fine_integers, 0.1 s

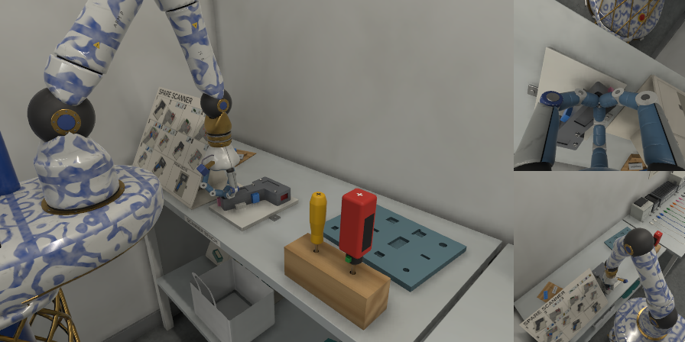R 382 -32 852, 0 1 -100, 6 100 1, 2, tips 0 -9 132, 8 4 131, -7 4 132. Base. Camera -73 -743 1303, 57 71 -42, 77 -64 -5
38166,-3184,85182,-897,-31392,-149,154,0,-900,13167,794,408,13090,-721,426,13196,0,0,0

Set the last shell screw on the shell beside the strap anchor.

38170,-3183,85184,-897,-31393,-148,222,0,-1000,13167,894,408,13090,-821,426,13096,1,20,0
